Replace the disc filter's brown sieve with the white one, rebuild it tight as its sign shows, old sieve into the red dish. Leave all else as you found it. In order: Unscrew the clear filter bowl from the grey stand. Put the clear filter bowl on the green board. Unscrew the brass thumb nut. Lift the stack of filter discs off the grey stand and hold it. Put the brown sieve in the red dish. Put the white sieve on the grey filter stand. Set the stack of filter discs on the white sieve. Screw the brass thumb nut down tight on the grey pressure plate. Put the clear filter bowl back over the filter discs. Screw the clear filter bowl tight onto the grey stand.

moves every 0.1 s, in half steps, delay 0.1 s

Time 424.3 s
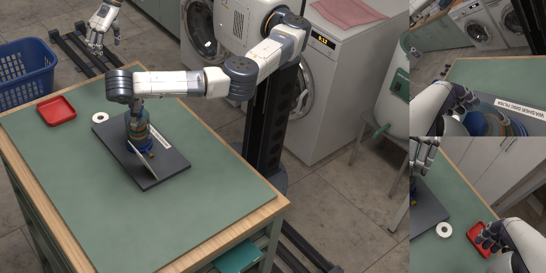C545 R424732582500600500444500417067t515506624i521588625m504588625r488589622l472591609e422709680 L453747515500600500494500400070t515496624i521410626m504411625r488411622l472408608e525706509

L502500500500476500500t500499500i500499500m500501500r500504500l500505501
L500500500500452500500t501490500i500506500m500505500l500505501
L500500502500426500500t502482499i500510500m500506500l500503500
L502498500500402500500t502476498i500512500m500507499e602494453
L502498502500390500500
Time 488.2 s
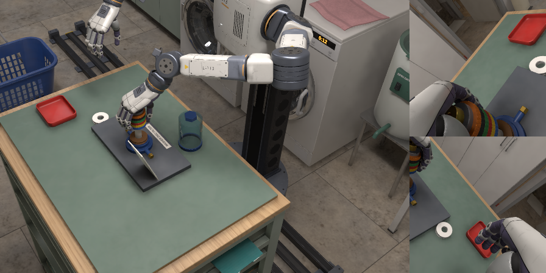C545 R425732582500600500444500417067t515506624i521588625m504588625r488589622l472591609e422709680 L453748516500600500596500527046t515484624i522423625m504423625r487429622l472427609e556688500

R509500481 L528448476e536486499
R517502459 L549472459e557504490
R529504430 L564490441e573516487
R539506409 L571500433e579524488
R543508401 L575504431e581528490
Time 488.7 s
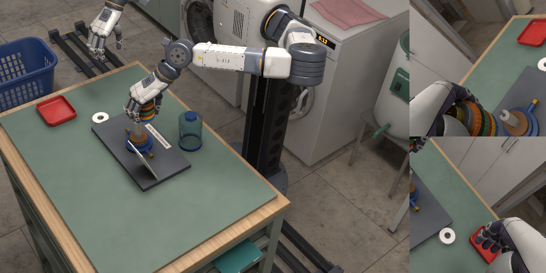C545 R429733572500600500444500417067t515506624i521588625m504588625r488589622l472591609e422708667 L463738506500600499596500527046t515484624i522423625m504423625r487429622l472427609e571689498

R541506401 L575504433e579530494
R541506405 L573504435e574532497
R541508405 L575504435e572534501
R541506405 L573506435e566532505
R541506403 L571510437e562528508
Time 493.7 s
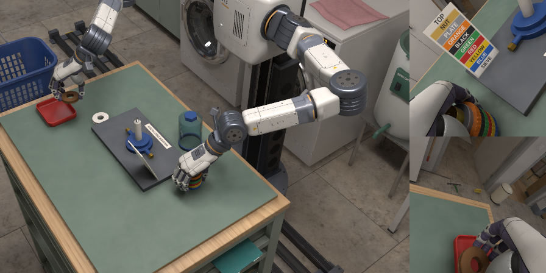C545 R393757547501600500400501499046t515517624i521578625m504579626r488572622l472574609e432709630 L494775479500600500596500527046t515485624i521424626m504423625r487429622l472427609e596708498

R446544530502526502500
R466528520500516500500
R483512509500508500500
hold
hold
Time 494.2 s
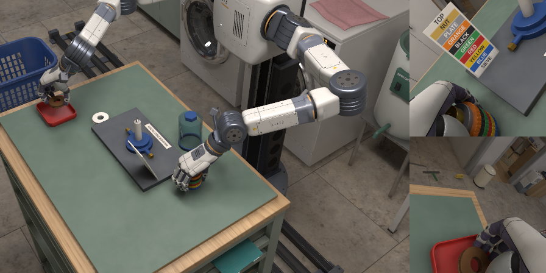C545 R383765553500600500401500517046t515517624i521578625m504579626r488572622l472574609e433713629 L494775479500600500596500527046t515485624i521424626m504423625r487429622l472427609e596708498

hold
R500516502
R500534502
R500548502
R500550502
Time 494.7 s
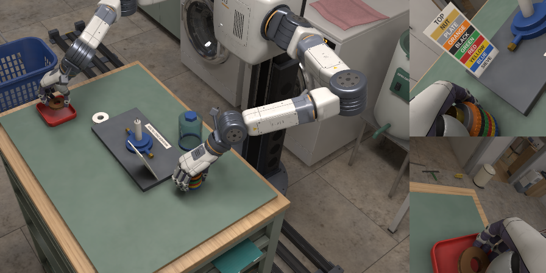C545 R383770553500600500401500516046t515517624i521578625m504579626r488572622l472574609e433716629 L494775479500600500596500527046t515485624i521424626m504423625r487429622l472427609e596708498

R500538502
R500520500
R500508500
hold
hold
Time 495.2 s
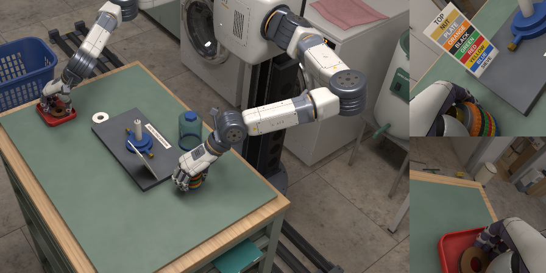C545 R383777553500600500401500516046t515517624i521578625m504579626r488572622l472574609e433719629 L494775479500600500596500527046t515485624i521424626m504423625r487429622l472427609e596708498

Rt500510499i499494499m501495499
Rt500503500i500498500m500498500
Rt500499500i500501500m500501500r500501500l500501500
Rt500497500i500504500m500504500r500504500l500504500
Rt500496500i500505500m500506500r500506500l500506500
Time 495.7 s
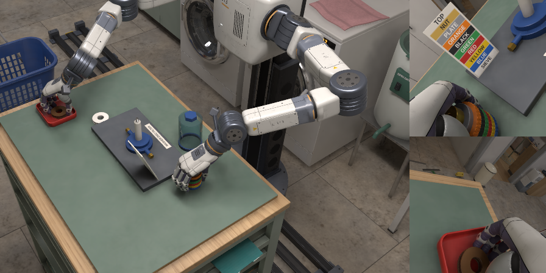C545 R383777554500600500401500516049t515515625i521579625m504579626r488573622l472575609e433719629 L494775479500600500596500527046t515485624i521424626m504423625r487429622l472427609e596708498

Rt500493500i500506500m500507500r500511500l500510500
Rt500495500i500503500m500506500
Rt500498500l500506500
R500496500
R500476500
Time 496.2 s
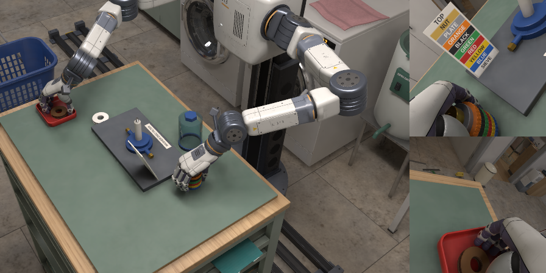C545 R383776553500600500401500517062t515509625i521584625m504587625r488584622l472587609e433719629 L494775479500600500596500527046t515485624i520424626m504423625r487429622l472427609e596708498

R502454500500498500500m500498500
R514434499500492500500m500497500
R530430496500482500500
R559450490500462500500
R589478484500442500500
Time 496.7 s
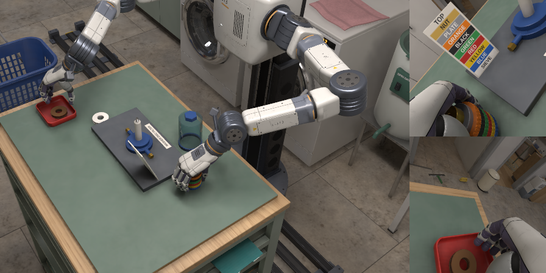C545 R389762552500600500400500502060t515509625i521584625m504585625r488584622l472587609e430711634 L494775479500600500596500527046t515485624i520424626m504423625r487429622l472427609e596708498

R606496482500434500500
R608502482500432498500
R602512481500434498500
R589520484500442498500
R557530490500464498500
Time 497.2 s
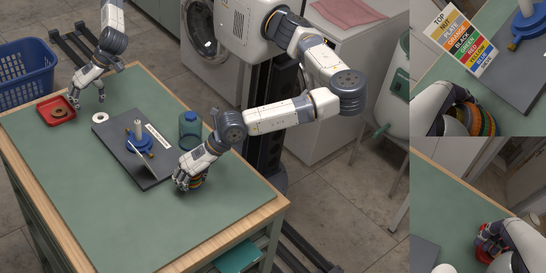C545 R415764548499600500415500447060t515509625i521584625m504585625r488584622l472587609e426710644 L494775479500600500596500527046t515485624i520424626m504423625r487429622l472427609e596708498

R522534496 L500500500
R502524500500498500500
hold
hold
hold
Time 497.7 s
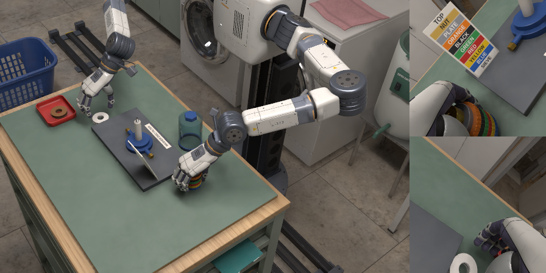C545 R418768547500600500419500442060t515509625i521584625m504585625r488584622l472587609e426713645 L494775479500600500596500527046t515485624i520424626m504423625r487429622l472427609e596708498

R500510500t500496500i500504500m500504500r500504500l500503500
R498522500
R500536500
R500540500l500501500
R500534500r500501500
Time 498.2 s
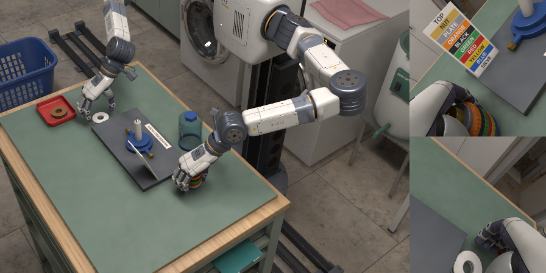C545 R418774547500600500419500442067t515506625i521588625m504588625r488588622l472590609e426716644 L494775479500600500596500527046t515485624i520424626m504423625r487429622l472427609e596708498

R500522500
R500510500
hold
hold
Rt500505500i500494500m500494500r500494500l501495500
Rt500511500i500488500m500488500r500488500l501489500
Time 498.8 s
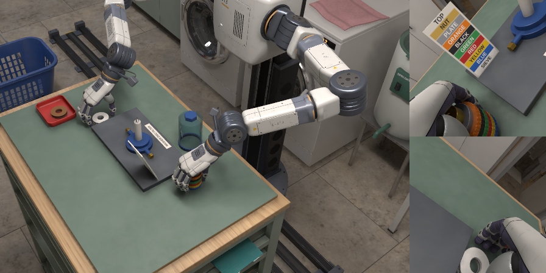C545 R418777547500600500418500442066t515506625i521587625m504588625r488588622l472589609e426717644 L494775479500600500596500527046t515485624i520424626m504423625r487429622l472427609e596708498

Rt500511500i500488500m500488500r500488500l500490500
Rt500509500i500495500m500495500r500495500
Rt500498500m500499500r500495500l499499499
Rt500503499i499498499m500499499r500496500l500496500
Rt500508499i499494499m500497499
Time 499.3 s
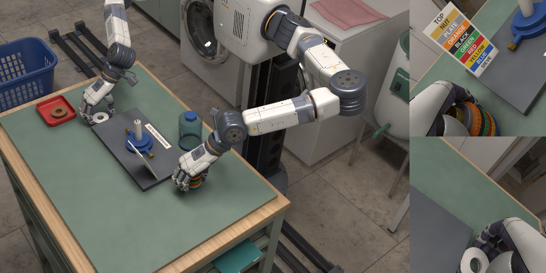C545 R418777547500600500419500442050t515513625i521578625m504578625r488575622l472578609e426717644 L494775479500600500596500527046t515485624i520424626m504423625r487429622l472427609e596708498

Rt501513498i500494499m500496499
hold
R500490500t501513498i500492499m500495499r500497500l500498500
R502476500m500494499
R504448496
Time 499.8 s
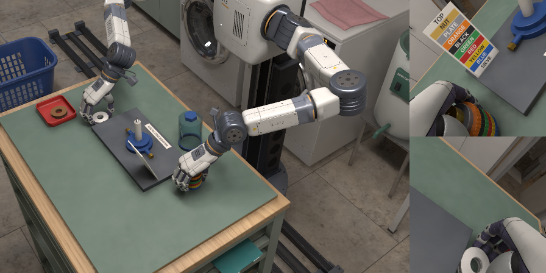C545 R418775547500600500419500442046t516516624i521577625m504578625r488571622l472574609e426716644 L494775479500600500596500527046t515485624i520424626m504423625r487429622l472427609e596708498

R509424493
R515404487
R519400483500498498500
R532408470500490498500
R545424457500482500500
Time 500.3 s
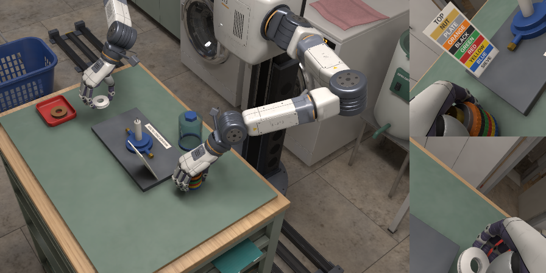C545 R423753543500600500420500440046t516516624i521577625m504577625r488571622l472573609e428705641 L494775479500600500596500527046t515485624i520424626m504423625r487429622l472427609e596708498

R560438444500472500500
R569450437500468500500t499512498
R573456431500468500500
R573462431500470500500
R573476431498478500500
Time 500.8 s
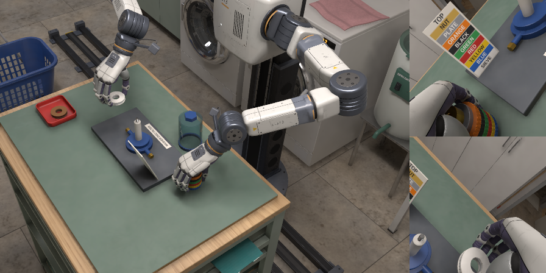C545 R440739527500600501439501421046t515515624i521576625m504577625r488571622l472573609e435699627 L494775479500600500596500527046t515485624i520424626m504423625r487429622l472427609e596708498

R573492433498488500500
R558514448500496500500
R539528465 Lt499483498i500511498
R517532483
R504522496
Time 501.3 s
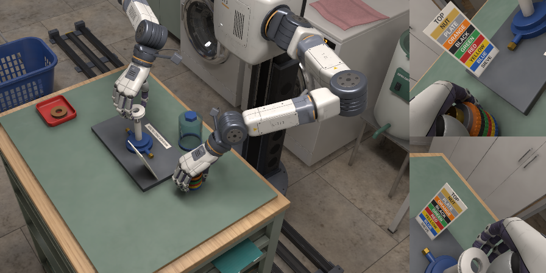C545 R453743515500600501443501418046t514515624i521576625m504577625r488571622l472573609e444700616 L494775479500600500596500527046t513485625i521424626m504423625r487429622l472427609e596708498

R500512502 Lt501482497i500510498
R500504502
Rt501512499 Lt503483497
hold
hold
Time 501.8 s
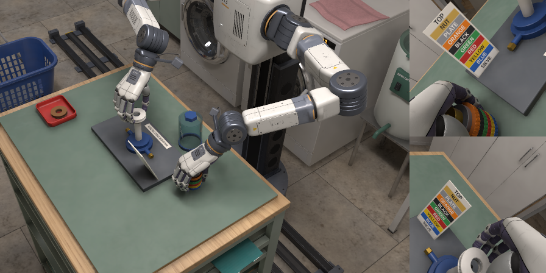C545 R453744515500600500443500418046t515515624i521576625m504577625r488571622l472573609e444701616 L494775479500600500596500527046t514485625i522424625m505423626r487429622l472427609e596708498

R500504500
R500510500
R502512500
R502512500500500502500
R500512500
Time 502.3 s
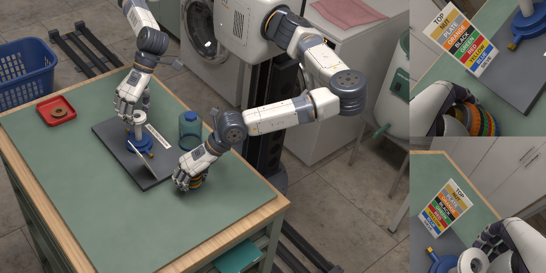C545 R453746515500600500443500418046t515515624i521576625m504577625r488571622l472573609e443702616 L494775479500600500596500527046t514485624i522424625m505423626r487429622l472427609e596708498

R500512500e500510496
R500510500e498514500
R500510500
R500512502
hold
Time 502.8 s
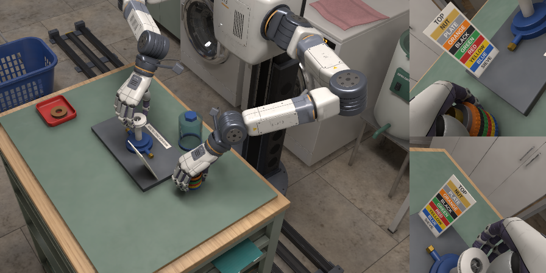C545 R453750515499600500443500418046t515515624i521576625m504577625r488571622l472573609e443705616 L494775479500600500596500527046t514485624i522424625m505423626r487429622l472427609e596708498

R500504500
hold
hold
R502516500
R502534500
R500548500
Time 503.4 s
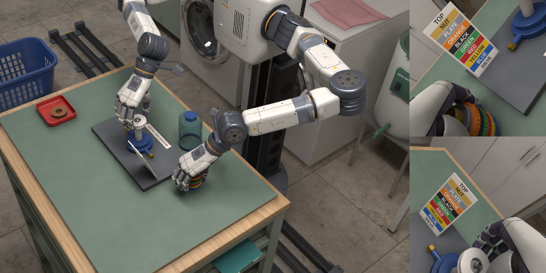C545 R453752515499600500443500418046t515515624i521576625m504577625r488571622l472573609e443706615 L494775479500600500596500527046t514485624i522424625m505423626r487429622l472427609e596708498

R500552500
R500552502
R500548502
R500534500 Lt503483497i499510498
R500520500
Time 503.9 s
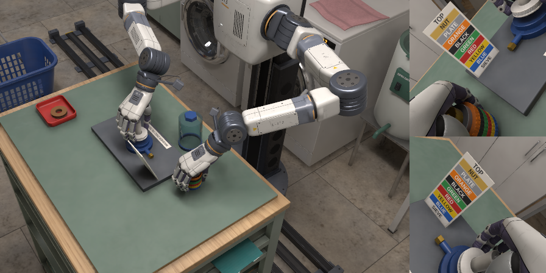C545 R453765515499600500443500418046t515515624i521576625m504577625r488571622l472573609e443713615 L494775479500600500596500527046t515485624i522424625m505423626r487429622l472427609e596708498

hold
hold
Lt500483497i499511498m500506498
hold
Rt501510499i500495500m500496500
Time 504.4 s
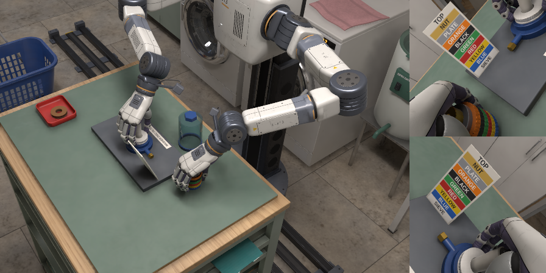C545 R453767515499600500443500418046t515515624i521576625m504577625r488571622l472573609e443713615 L494775479500600500596500527046t516485624i521424625m504423625r487429622l472427609e596708498

Rt500503500i500498500m500499500
Rt500499500i500501500m500501500r500501500l500501500
Rt500497500i500503500m500503500r500504500l500504500
Rt500495500i500505500m500505500r500506500l500506500
Rt500491500i500510500m500511500r500515500l501513500
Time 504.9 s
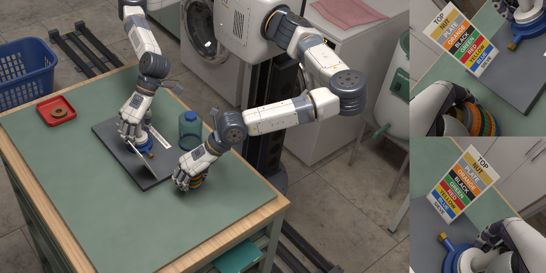C545 R453766515499600500443500418051t515513624i521579625m503579625r488573622l472576610e443713615 L494775479500600500596500527046t516485624i521424625m504423625r487429622l472427609e596708498

Rt500493500i500508500m500508500r500514500 Lt499483497
Rt500496500m500504500
Rl500503499
Rt500501500
R500496500t500501500m501500500l499502500 L500494500
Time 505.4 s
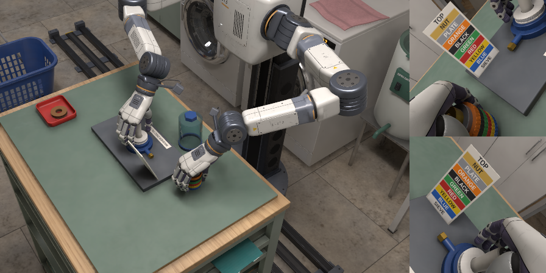C545 R453767515499600500443500418067t515505624i521587625m503588625r488588622l473588609e443713615 L494775479500600500596500527046t514485624i521424625m504423625r487429622l472427609e596708498

R500478500 L500478500
R500454500 L500456500
R500422500 L502428502
R500402502 L502408502
R500394506 L500394502
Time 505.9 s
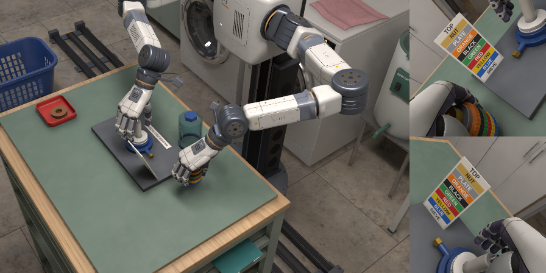C545 R453755515499600500443500418066t515506624i521587625m504588626r488588622l472590609e443705616 L494764479500600500596500527046t514485624i521424625m504423625r487429622l472427609e598706499

R495404516 L498396502e502472504
R483432541 L494408506
R469456566 L483420515
R460478587 L461448535
R455488599 L440472554
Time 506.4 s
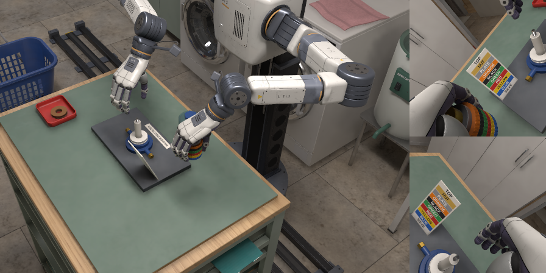C545 R449736525499600500443499418066t515506624i521587625m504588626r488588622l472590609e436697627 L492741481500600500596500527046t514485624i521424625m504423625r487429622l472427609e595699499

R455496601 L427492565t502483497
R455496601 L425498569e430464495
R457496601e463512600 L423498569e426462499
R459494601 L425496567e424466502
R457494601 L425498569e419470506
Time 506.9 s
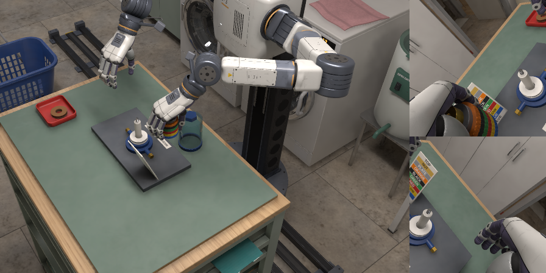C545 R437735551499600500443499418066t515506624i521587625m504588626r488588622l472590609e425699653 L473739498500600499596500527046t515485624i521424625m504423625r487429622l472427609e577690498

R455494601 L425498567e419472510
R454494603 L427502565e419478512
R459496597500498498500 L436506557e429482515
R469496574 L455516541
R481498547 L476526522
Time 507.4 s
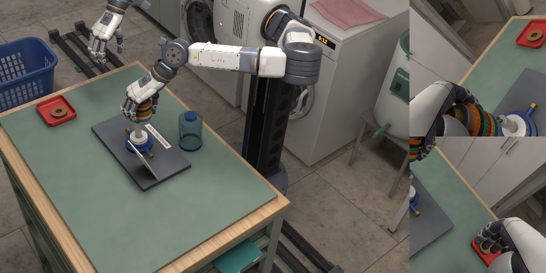C545 R426733577500600499444499417066t515506624i521587625m504588626r488588622l472590609e423702680 L454740514500600499596500527046t515485624i521424625m504423625r487429622l472427609e557685501

R493498518 L494528506
L500520498
R500500498 L502510498
hold
hold
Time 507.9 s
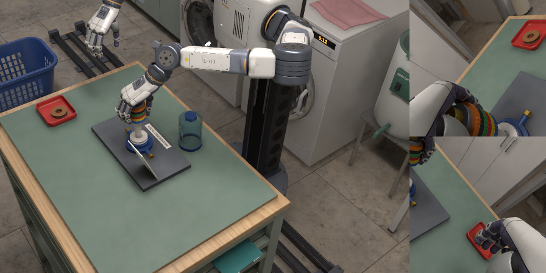C545 R424733581500600500444500417066t515506624i521587625m504588626r488588622l472590609e423702682 L453745516500600500596500527046t515485624i521424625m504423625r487429622l472427609e556687501

hold
hold
L500504500
L500508500
L500512502498500500500
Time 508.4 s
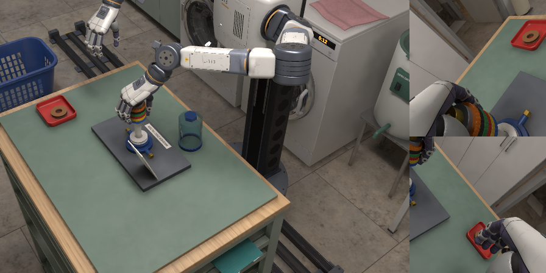C545 R424733581500600500444500417066t515506624i521587625m504588626r488588622l472590609e423702682 L452746516500600500596500527046t515485624i521424625m504423625r487429622l472427609e556687500

L498510502
L498510502498500500500
L500510500
L502510500
L500508500t500483497
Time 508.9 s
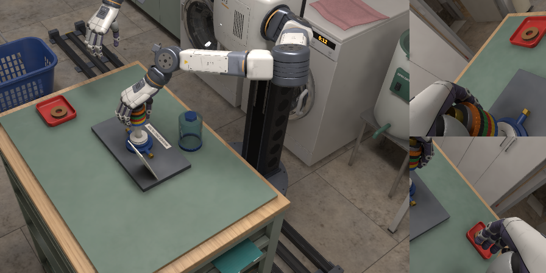C545 R424733581500600500444500417066t515506624i521587625m504588626r488588622l472590609e423702682 L452749516500600498596500527046t515485624i521424625m504423625r487429622l472427609e555688500

L500506500
L500504500
L500504500
L500504500
hold
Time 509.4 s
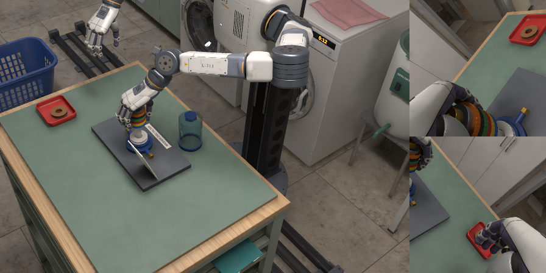C545 R424733581500600500444500417066t515506624i521587625m504588626r488588622l472590609e423702682 L452750516500600498596500527046t515485624i521424625m504423625r487429622l472427609e555689500

L500500500
hold
hold
L500508500
L502518500
L502526500e494504500
